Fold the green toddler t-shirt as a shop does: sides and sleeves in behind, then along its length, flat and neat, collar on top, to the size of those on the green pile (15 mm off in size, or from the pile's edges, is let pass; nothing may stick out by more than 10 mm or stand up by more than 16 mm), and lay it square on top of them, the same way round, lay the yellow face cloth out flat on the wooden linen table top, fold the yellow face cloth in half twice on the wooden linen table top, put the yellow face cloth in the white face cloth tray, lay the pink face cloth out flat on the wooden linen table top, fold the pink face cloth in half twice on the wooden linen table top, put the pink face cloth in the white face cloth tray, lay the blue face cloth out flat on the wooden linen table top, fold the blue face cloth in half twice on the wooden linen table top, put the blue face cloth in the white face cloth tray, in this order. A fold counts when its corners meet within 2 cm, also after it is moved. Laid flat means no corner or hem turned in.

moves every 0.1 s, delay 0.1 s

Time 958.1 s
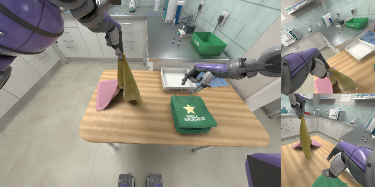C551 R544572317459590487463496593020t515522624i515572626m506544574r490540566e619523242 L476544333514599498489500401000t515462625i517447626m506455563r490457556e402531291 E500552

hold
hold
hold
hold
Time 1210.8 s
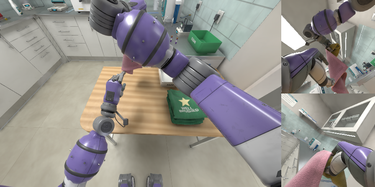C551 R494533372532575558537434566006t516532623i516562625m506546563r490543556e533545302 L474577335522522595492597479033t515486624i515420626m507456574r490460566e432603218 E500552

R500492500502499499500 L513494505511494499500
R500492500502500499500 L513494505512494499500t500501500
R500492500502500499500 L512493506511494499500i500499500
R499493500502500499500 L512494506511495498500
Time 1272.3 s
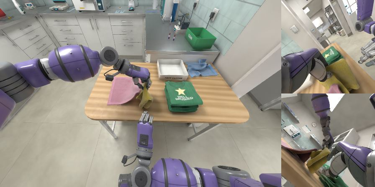C551 R502607300526542587492411546017t515524625i516570625m506543575r490540566e566600239 L501589332526597500403526499000t515464623i516443624m507455563r490457556e406541292 E500552

R501500499 L511500500500501499500
L511500500
L511502500500500498500
L513503500
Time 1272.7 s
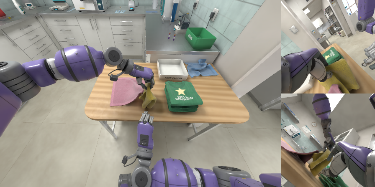C551 R502607299526542587492411546017t515524625i516570625m506543575r490540566e567600239 L505589332527596500404527500000t515464623i516443624m507455563r490457556e409542294 E500552

R500500499 L513505500500500498500
L513506499500500498500
R500500499499500500500 L510507500500500498500
L506508500500500497500e503505500
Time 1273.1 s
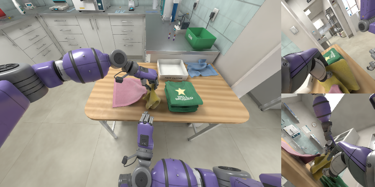C551 R502607299526542587492411546017t515524625i516570625m506543575r490540566e567600238 L510591332529596499404529500000t515464623i516443624m507455563r490457556e412544295 E500552

L501508500500500497500e499506498
R501500499 L496509500500500496500
L493510500500500495500
L491511500500500495500
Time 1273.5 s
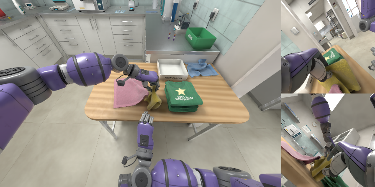C551 R502607299526543586492412546017t515524625i516570625m506543575r490540566e567600238 L512594332533594499406533500000t515464623i516443624m507455563r490457556e413547294 E500552

L491511500500500495500
R500500499 L490511500500500495500
L490510500500500495500
R500500499 L489509500500500495500
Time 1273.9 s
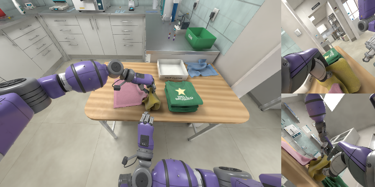C551 R502607298526543586492412546017t515524625i516570625m506543575r490540566e567600238 L508599332541591499409541500000t515464623i516443624m507455563r490457556e409555289 E500552

L488509500500500495500
L487509500500500495500
R500500499 L487508500500500495500
R501500499 L487508500500500496500
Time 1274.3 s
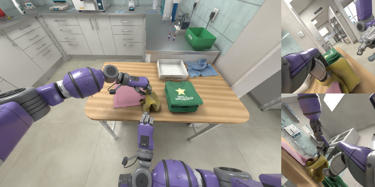C551 R502607298526543586492412546017t515524625i516570625m506543575r490540566e567600238 L504602332546589499411546500000t515464623i516443624m507455563r490457556e407559286 E500552

L487508500500500496500
L488508500500500495500t501493498
R500500499 L488508500500500495500
L488508500500500495500e496506492
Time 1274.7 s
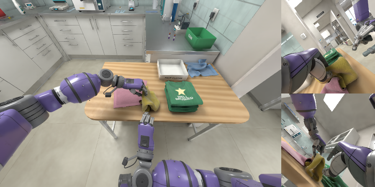C551 R502607298526543586492412546017t515524625i516570625m506543575r490540566e567600238 L498605332552585500415552500000t515463623i516443624m507455563r490457556e405564282 E500552

L488507500500500496500
L488507500500500496500
R500500499 L488508500500500496500
L489507500500500496500
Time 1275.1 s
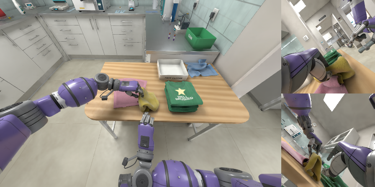C551 R503607298526543586492412546017t515524625i516570625m506543575r490540566e567600238 L493608332558581500419558500000t515463623i516443624m507455563r490457556e403567278 E500552

R501500499 L489507500500500496500
L490507499500500496500
L491507500500500496500
L492508500500500497500
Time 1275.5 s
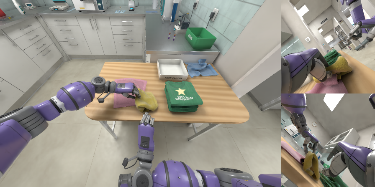C551 R503607298526543586492412546017t515524625i516570625m506543575r490540566e567600237 L489611332562578500422562500000t515463623i516443624m507455563r490457556e403570276 E500552

L493507500500500498500
R500500499 L493507500
L493507500500500499500
L494507500500500498500
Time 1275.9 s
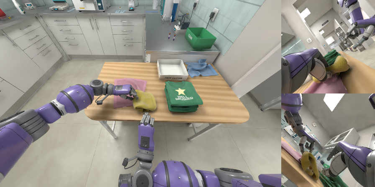C551 R503607297526543586492412546017t515524625i516570625m506543575r490540566e567600237 L486614332565576500424565500000t515463623i516443624m507455563r490457556e404572274 E500552

L495507500
L496507500
L496506500e504506496
L496506500500500499500e504507496
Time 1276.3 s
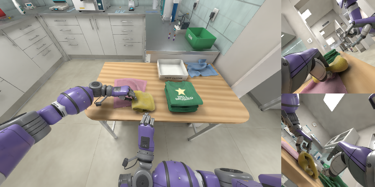C551 R503607297526543586492412546017t515524625i516570625m506543575r490540566e567600237 L484616332566575500425566500000t515463623i516443624m507455563r490457556e405573274 E500552

L496505500
L498504500
R501500500500499500500
hold
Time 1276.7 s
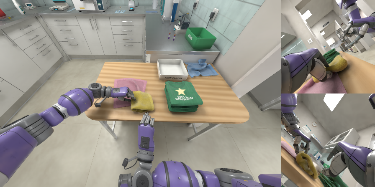C551 R503607297526543586492412546017t515524625i516570625m506543575r490540566e567600237 L483618332567574500426567500000t515463623i516443624m507455563r490457556e406575272 E500552

R500500500
hold
L500500500
L501499500
